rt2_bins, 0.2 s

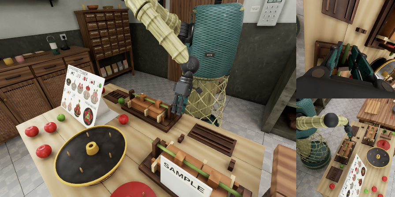R 638 -125 102, 33 -12 -94, 88 -32 35, 28. Base. Camera 1208 -60 540, -78 -31 -54, -34 94 -5

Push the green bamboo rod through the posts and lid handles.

0 131 137 128 128 128 128 192 128 128 128
